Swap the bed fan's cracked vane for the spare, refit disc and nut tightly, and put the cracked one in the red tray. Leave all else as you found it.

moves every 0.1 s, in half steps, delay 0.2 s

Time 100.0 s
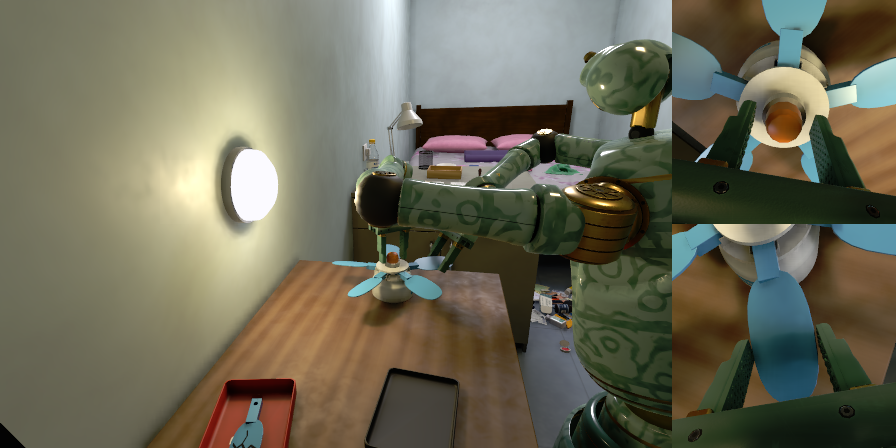C520 R560624494446583485473501596055e647558542 L533616487500600499418499442048e518555416

L500498500500380500500
L501500502500380500500
L502500499500378500500
L502498499500386500460
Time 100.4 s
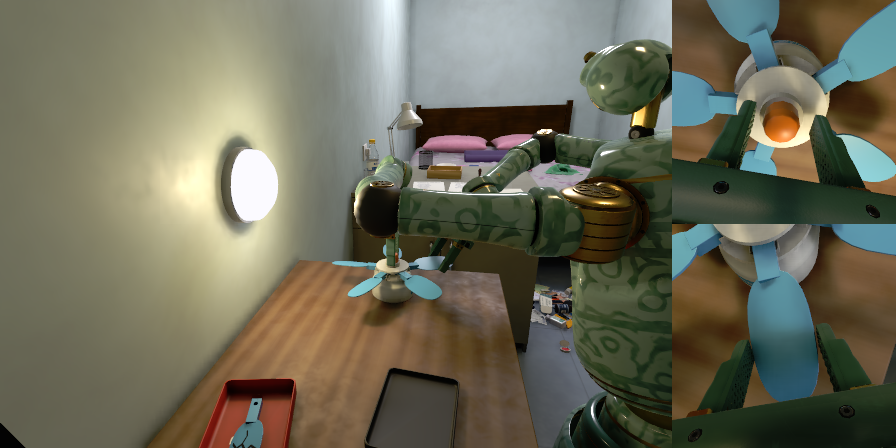C520 R560624494446583485473501596055e647558542 L532616487500600499504499400048e518560416

L502498499500422500460
L502500499500462500460
L502500499500488500490
L502500499500498500490
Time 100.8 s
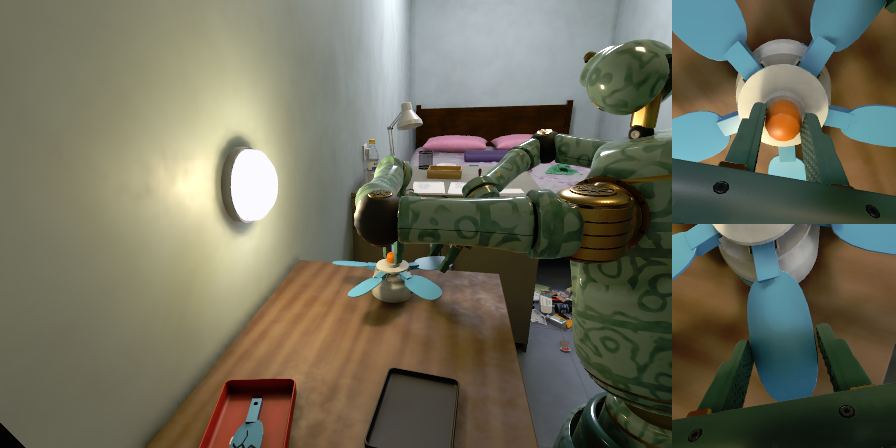C520 R560624494446583485473501596055e647558542 L532616487500600499558499418028e518563416

L502500499500502500490
hold
hold
hold
